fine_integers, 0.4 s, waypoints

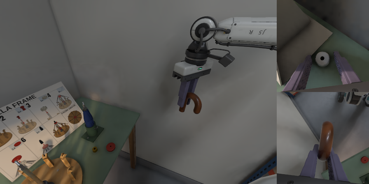R 390 -372 305, 0 0 -100, 0 100 0, 22. L 391 716 20, 1 60 -80, 100 -1 0, 56. Base. Camera 149 -41 600, 74 -39 -56, -46 -89 0
39031,-37237,30529,-2,31412,-63,2163,39080,71585,2023,-18625,-18478,-6177,5593,0,0,0

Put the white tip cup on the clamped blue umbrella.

39028,-37241,30537,-1,31415,-62,0,39079,71586,2023,-18634,-18487,-6178,3093,-7,4,-3
